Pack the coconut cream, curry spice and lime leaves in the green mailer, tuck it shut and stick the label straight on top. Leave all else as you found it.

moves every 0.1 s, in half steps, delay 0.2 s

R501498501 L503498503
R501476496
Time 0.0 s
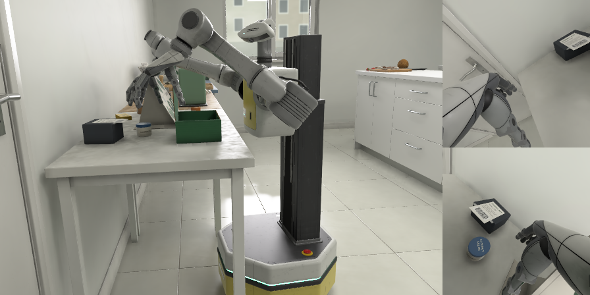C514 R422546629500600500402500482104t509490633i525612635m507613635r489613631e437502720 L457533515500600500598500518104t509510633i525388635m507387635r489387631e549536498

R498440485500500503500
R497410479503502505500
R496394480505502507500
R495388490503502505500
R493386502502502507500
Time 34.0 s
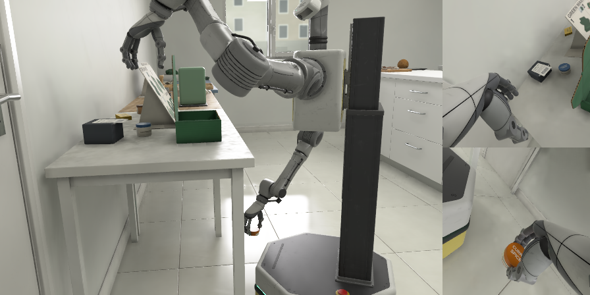C514 R536718678500600500416500446046t514521634i525584635m506583635r489577631e612603707 L447507528500600500594500466075t511495634i525404635m506403635r489403631e512509462

R496404550500502500500t499525494
R496398553500502500500t499524494
R496396550499502499500t499524494
R496394550499502499500t499525494
R496394547499504499500t499525494
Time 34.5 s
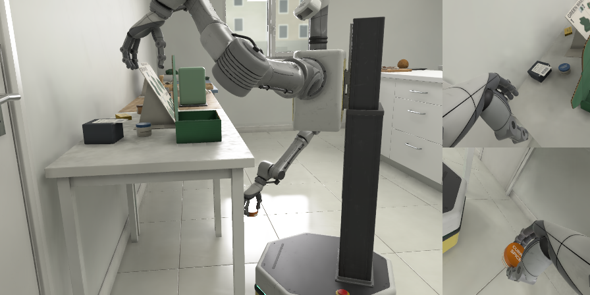C514 R535692691500600501415501448046t514521634i525584635m506583635r489577631e619586725 L447507528500600500594500466075t511495634i525404635m506403635r489403631e512509462

R497394545t499525494
R497394545500502500500t499524494
R497392543500502500500t498524494
R497390540499504499500t498525494
R497392540t498525494
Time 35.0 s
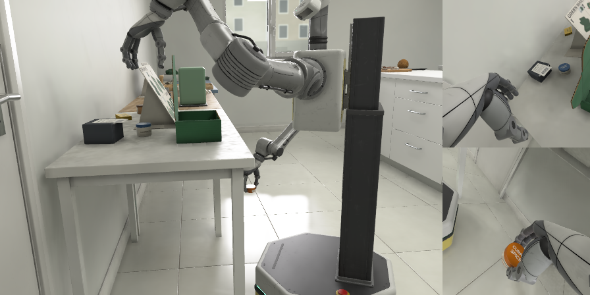C514 R534666702500600501413501450046t514521634i525584635m506583635r489577631e622568737 L447507528500600500594500466075t511495634i525404635m506403635r489403631e512509462

R496392537500502500500t498525494
R496390534500504500500t498525494i499483497
R498388533500504497500t498525494
R497388530500504497500t498524494
R497388527t498524494
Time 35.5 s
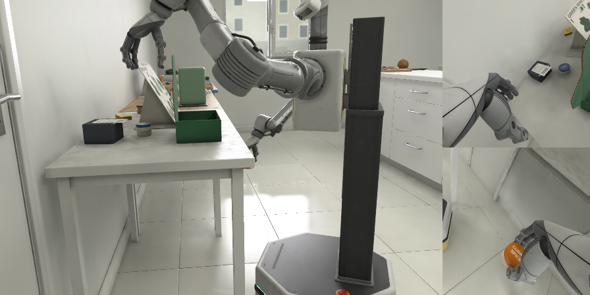C514 R533634713501600501412502453046t514521634i526584635m507583635r489577631e623535748 L447507528500600500594500466075t511495634i525404635m506403635r489403631e512509462

R497388524500502500500t498524494
R497388521500504500500t498525494
R495386517t498525494
R495384514499504499500t498525494
R493386510500504497500t498524494
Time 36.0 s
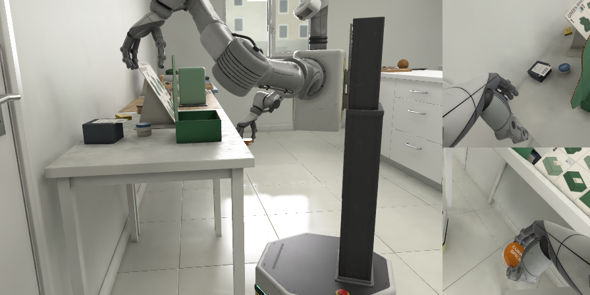C514 R532608719501600502410502456046t514521634i526584635m507583635r489577631e624512748 L447507528500600500594500466075t511495634i525404635m506403635r489403631e512509462

R492386506501504499500t498524494
R492384500500504500500t498525494
R490384496499504499500t498525494
R490386491500506497500t498525494
R486388485t498524494
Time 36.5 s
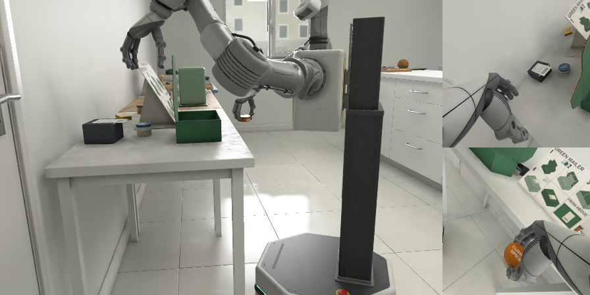C514 R530578721502600502409502459046t514521634i526584635m507583635r489577631e630491742 L447507528500600500594500466075t511495634i525404635m506403635r489403631e512509462

R483390477500506500500t498524494
R479390470500506500500t498525494
R477394460500506500500t498525494
R473400452499506499500t498525494
R468408442499506499500t498525494
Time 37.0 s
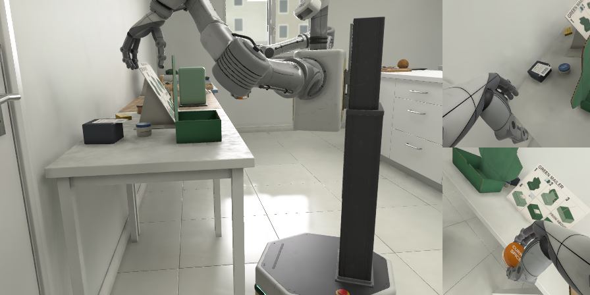C514 R525548715502600503407503464046t514521634i526584635m507583635r489577631e633484738 L447507528500600500594500466075t511495634i525404635m506403635r489403631e512509462

R464416433500508500500t498525494
R459426423500508500500t498525494e397544540
R454438416499508501500t498525494
R451452408499506501500t498525494i497483497
R449464404499506501500t498525494m501492499
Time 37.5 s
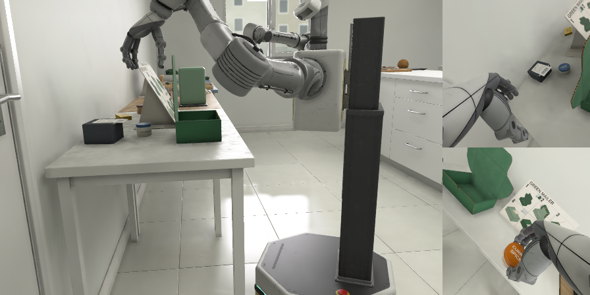C514 R516526697503600502404504471046t514521634i526584635m507583635r489577631e617492746 L447507528500600500594500466075t511495634i525404635m506403635r489403631e512509462

R449478401500506500500t498525494
R448490399500508500500t498525494
R448500399499508501500t498525494m500492498
R446510401499506501500t498525494
R448520402500506503500t498525494
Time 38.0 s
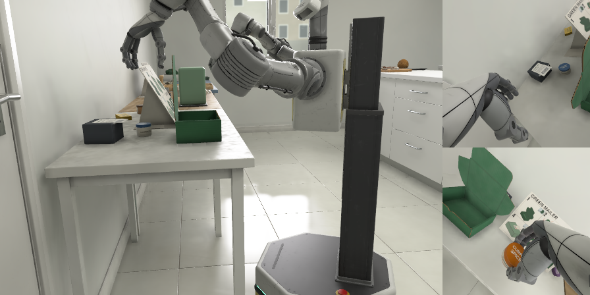C514 R500520669503600502402504478046t514521634i525584635m507583636r489577631e571497744 L447507528500600500594500466075t511495634i525404635m506403635r489403631e512509462

R449528404499506504500t498525494
R452536406497506503500t498525494
R453542409497506503500t498525494
R455550412497506503500t498525494
R457556413499506504500t498525494
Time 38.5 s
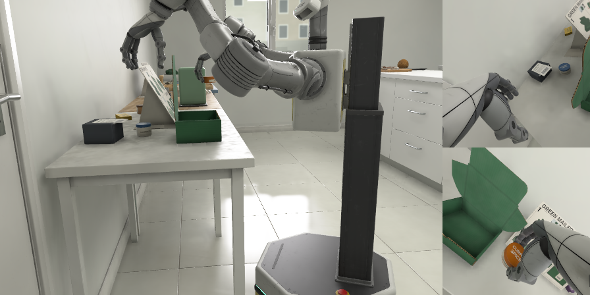C514 R486528643502600501401503484046t514521634i525584635m507583635r489577631e540501728 L447507528500600500594500466075t511495634i525404635m506403635r489403631e513509462

R461562417499506504500t498525494e428534430
R466566418497506503500t498525494e437534430
R473564428497506503500t498525494e447538436
R483556441497506503500t498525494e459542447
R491538465t498525494
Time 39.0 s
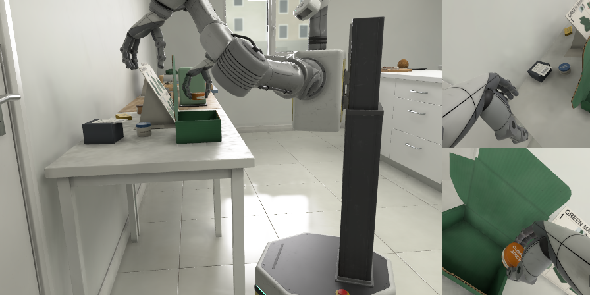C514 R476542622501600501401501489046t514521634i525584635m507583635r489577631e524507713 L447507528500600500594500466075t511495634i525404635m506403635r489403631e513509462

Rt498525494
R501502501t498525494
Rt498525494
Rt498525494
Rt498525494
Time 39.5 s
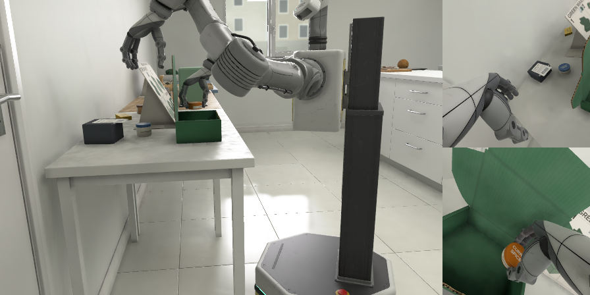C514 R474549616500600500400500491046t514521634i525584635m507583635r489577631e518512705 L447507528500600500594500466075t511495634i525404635m506403635r489403631e513509462

Rt498525494
R506498503t498525494
Rt498525494
Rt498525494
R501498501t498525494
Rt498525494
R503506500t498525494
R504528501t498525494
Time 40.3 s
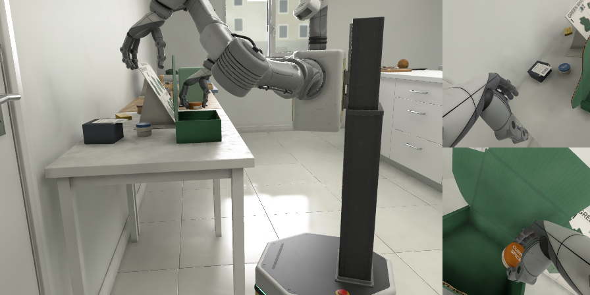C514 R474549616500600500400500491046t514521634i525584635m507583635r489577631e518512705 L447507528500600500594500466075t511495634i525404635m506403635r489403631e513509462

R504550501t498525494
R504566501t498525494
R504568501t498525494
R504562501t498525494
R503552500t498525494
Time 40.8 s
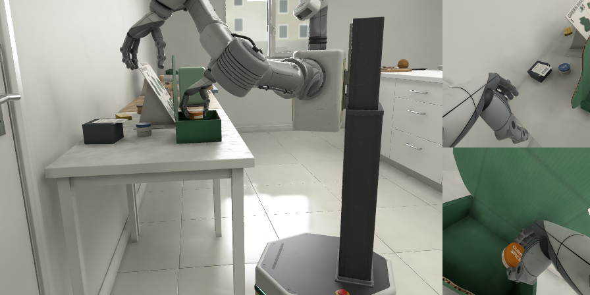C514 R475560616500600500400500491046t514521634i525584635m507583635r489577631e518519706 L447507528500600500594500466075t511495634i525404635m506403635r489403631e513509462

R501538501t498525494i499483497
R501524501t498516497i499489499m500495499e503514503
R503510503t499504500i500497500m500499500
Rt500499500i499500500m500501500
Ri499501500r500501500
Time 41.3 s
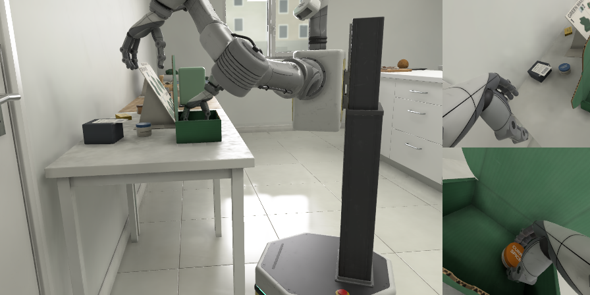C514 R475571616500600500400500491047t514520634i526584636m507583635r489577631e519528706 L447507528500600500594500466075t511495634i525404635m506403635r489403631e513509462

Rt500500499i499501500m500501500r500502500
Ri500501500m500501500
Rt500497500i500504500m500504500r500504500
Rt499492500i500508499m500507499r500510500
Ri500506500m500505500r500511500
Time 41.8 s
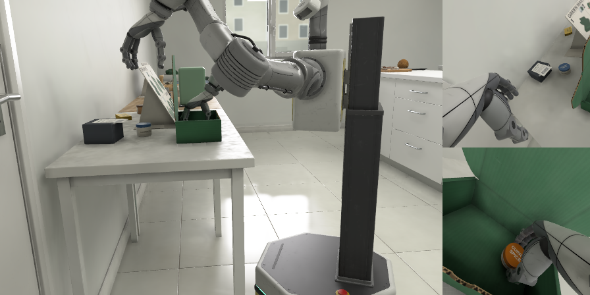C514 R475572616500600500400500491052t513518633i525587636m507586636r489580631e519528706 L447507528500600500594500466075t511495634i525404635m506403635r489403631e513509462

Rt499495500i500502500m500502500
Rt500499500i500498500
hold
hold
R503464500 L497504524501512501500
R503430500 L493510547503524503500i500499500
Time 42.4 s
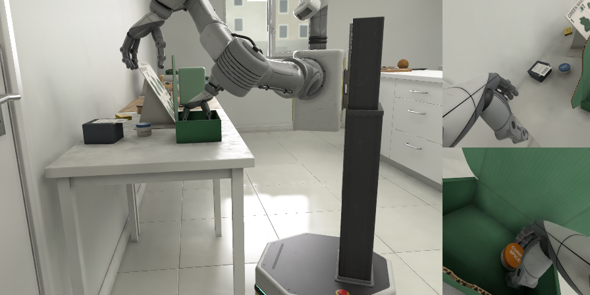C514 R475571616500600500400500491063t512511634i525591635m507591635r489591631e519528706 L447507528500600500594500466075t511495634i525404635m506403635r489403631e513509462

R503406500 L486514563506530503500
R504398498501502499500e493426493 L484518569507534504500t500501500m500499500
R514396494501506496500e492418485 L484520572507536504500
R527400494503510494500 L483520570507538504500r500499500
R530404511504510493500 L483522570507538504500
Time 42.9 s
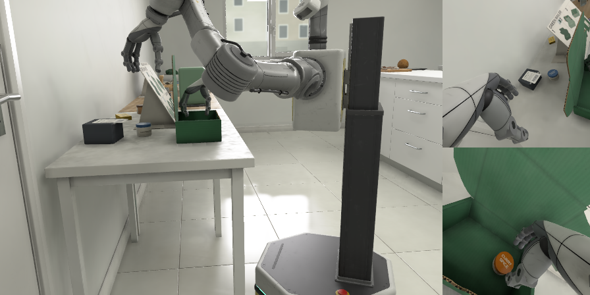C514 R475554616500600500400500492063t512511634i525590635m507590635r489591631e518516705 L444510540499600503585502448076t511495634i525403635m506403635r489403631e505513466

R527404532504510493500 L484522572509536505500i500499500
R521410551 L484524572509536505500
R512414562501504499500 L484526572507536504500t500501500m500499500
R502418569500500500500 L483530573507536504500
R493426574499496501500 L481532572507536504500r500499500
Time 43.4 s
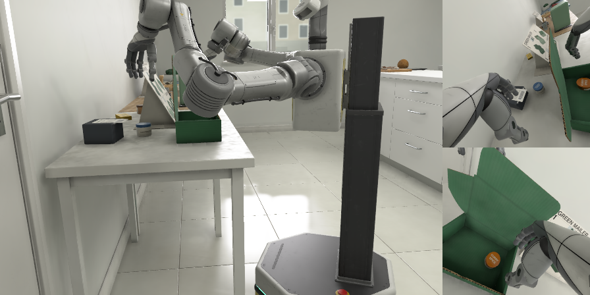C514 R482527622505600502400505500063t512511634i525590635m507590635r489591631e523495709 L438517560498599510560510420077t511495634i525402635m506403635r489402631e490525479

R482452583499492504500 L481536569506536505500
R475478591499490507500 L481540572506536505500i500499500
R478502582497490506500 L480546573507536504500
R482514565497492506500 L480550573507538504500t500501500m500499500
R491512535 L480556571507536504500
